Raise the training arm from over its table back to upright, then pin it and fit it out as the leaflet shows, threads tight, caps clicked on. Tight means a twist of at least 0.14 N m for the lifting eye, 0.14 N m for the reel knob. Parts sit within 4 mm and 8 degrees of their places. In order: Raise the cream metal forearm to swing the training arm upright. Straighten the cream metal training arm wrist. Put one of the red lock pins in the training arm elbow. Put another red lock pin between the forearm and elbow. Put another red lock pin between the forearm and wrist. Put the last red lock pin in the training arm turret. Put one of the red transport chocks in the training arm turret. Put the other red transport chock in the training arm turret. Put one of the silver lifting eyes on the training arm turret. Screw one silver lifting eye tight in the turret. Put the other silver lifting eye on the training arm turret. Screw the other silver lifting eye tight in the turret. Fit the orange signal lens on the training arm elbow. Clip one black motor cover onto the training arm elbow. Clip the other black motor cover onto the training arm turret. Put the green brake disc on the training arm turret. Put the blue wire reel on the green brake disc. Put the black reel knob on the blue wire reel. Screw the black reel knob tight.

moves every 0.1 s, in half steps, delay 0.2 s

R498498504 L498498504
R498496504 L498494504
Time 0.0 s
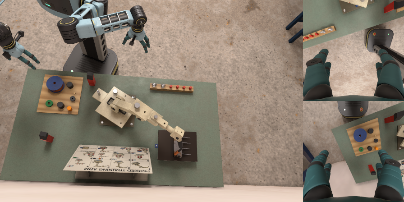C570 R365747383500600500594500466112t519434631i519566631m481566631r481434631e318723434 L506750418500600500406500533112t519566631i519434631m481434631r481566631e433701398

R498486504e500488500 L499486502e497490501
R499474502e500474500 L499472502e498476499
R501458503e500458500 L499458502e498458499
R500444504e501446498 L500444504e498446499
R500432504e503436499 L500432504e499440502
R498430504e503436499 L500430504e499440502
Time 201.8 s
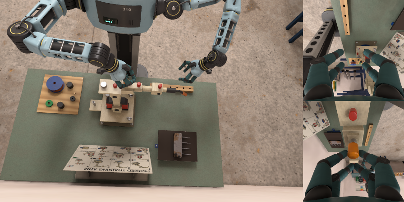C570 R499715347550587498504500600020t519482630i519517631m481507630r481496630e399680371 L570752376450586502495500400044t518531631i519470631m481469631r481530631e608669442

hold
hold
hold
R496498504
R494498504
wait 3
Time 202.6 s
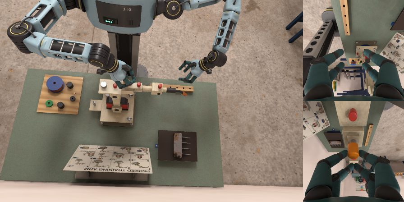C570 R498716347550587498504500600020t519482630i519517631m481507630r481496630e399680371 L570752376450586502495500400044t518531631i519470631m481469631r481530631e608669442

hold
R498500502
R500502502
R500506502
R500510502
R500514502
R500518502
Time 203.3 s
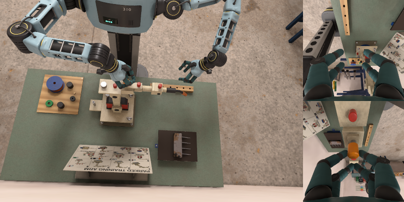C570 R498716347550587498504500600020t519482630i519517631m481507630r481496630e399681371 L570752376450586502495500400044t518531631i519470631m481469631r481530631e608669442

R498520504e500500500
R498522504
R496518502
R498512502
hold
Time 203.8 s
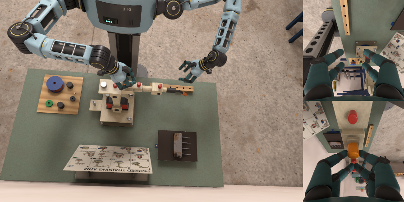C570 R499720347550587498504500600020t519482630i519517631m481507630r481496630e399681371 L570752376450586502495500400044t518531631i519470631m481469631r481530631e608669442

R498510502
R498510502502500500500
hold
hold
hold
R498506502t500507498i500488496m500489495r500511495
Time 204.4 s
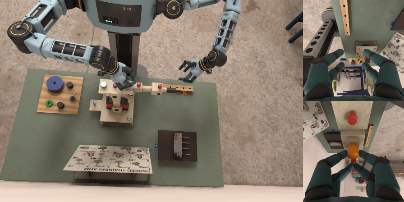C570 R499720347550587498504500600019t518482630i519517631m481507630r481496630e399681371 L570752376450586502495500400044t518531631i519470631m481469631r481530631e608669442

R498502502t501500500i500501500m500501500r500501500
Rt500498500i500502500m500502500r500498500
R498500502t500496500i500504500m500504500r500496500
R496490502t500489500i500510500m500515500r500484500
R494474504i500512500m500517500r500480500
R490448504500500502500t500496501i500506500r500483500
R484424503t500503501i500499500m500507500r500491500
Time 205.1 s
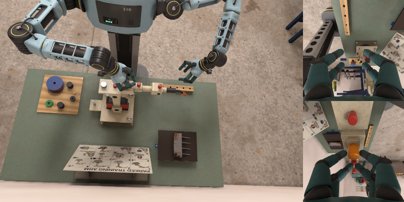C570 R499720347550587498504499600031t519476630i519523631m481513631r481490631e399681371 L570752376450586502495500400044t518531631i519470631m481469631r481530631e608669442

R464412504500500504500
R442418503500498506500t500502500
R412448506500498508500
R388484507500498508500
R372528508500500508500
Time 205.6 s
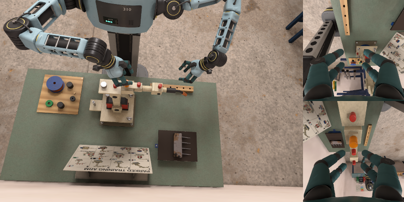C570 R494707347548588498504500600036t519474631i519527631m481526631r481474631e397676373 L570752376450586502495500400044t518531631i519470631m481469631r481530631e608669442

R366564506500500508500
R372588508500500510500
R380600508500500510500
R386608507500498510500
R388614507500498510500
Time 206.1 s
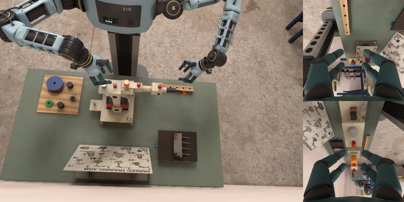C570 R471712348544590498504500600036t519474631i519526631m481526631r481474631e380680383 L570752376450586502495500400044t518531631i519470631m481469631r481530631e608669442

R388620507500498510500
R388624507500500510500
R390626507500500510500
R392628509500500510500e467526564
R394630509500500510500e475522555
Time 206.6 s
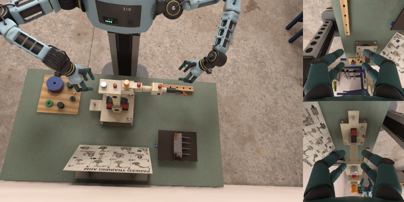C570 R448735349539592498503500600036t519474631i519526631m481526631r481474631e367690397 L570752376450586502495500400044t518531631i519470631m481469631r481530631e608669442

R396630507500500510500e480518547
R400628507498500510500
R404626507498500510500
R404628507498500510500
R404632507498500510500
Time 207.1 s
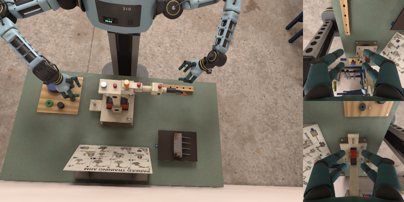C570 R427761349533594499503500600036t519474631i519526631m481526631r481474631e362695408 L570752376450586502495500400044t518531631i519470631m481469631r481530631e608669442

R404636507498500510500
R406636506498500510500
R412634506498500510500
R418628506498500510500
R426620506498502510500
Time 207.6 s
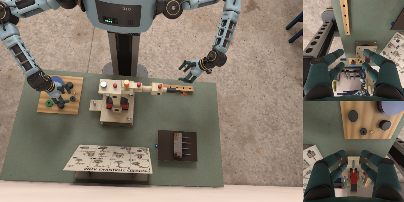C570 R406791350527596499503500600036t519474631i519526631m481526631r481474631e362702411 L570752376450586502495500400044t518531631i519470631m481469631r481530631e608669442

R436610505498502510500
R452588502e521534475
R468564502
R482536501
hold
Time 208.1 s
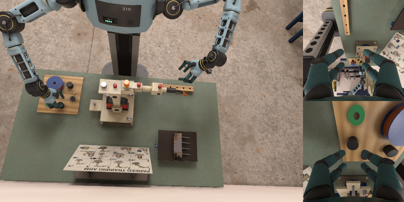C570 R393812351522597500503500600036t519474631i519526631m481526631r481474631e365709407 L570752376450586502495500400044t518531631i519470631m481469631r481530631e608669442

R498506500498500502500
R500500500
hold
hold
R500504502
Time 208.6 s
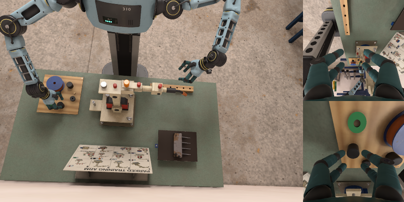C570 R391817351521598499503500600036t519474631i519526631m481526631r481474631e367710406 L570752376450586502495500400044t518531631i519470631m481469631r481530631e608669442

R500510502
R500522502
R502530500
R502534500500500502500
R502534500t500505500i500495500m500495500r500506500
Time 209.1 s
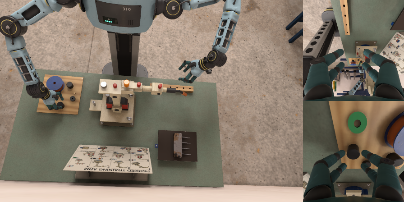C570 R391818351521598499503501600036t519474631i519526631m481526631r481474631e367711405 L570752376450586502495500400044t518531631i519470631m481469631r481530631e608669442

R500530502
R500522502t500505500i500495500m500495500
Rt500505500i500495500m500495500r500506500
Rt500505500i500495500m500495500r500506500
Rt500505500i500495500m500495500r500506500
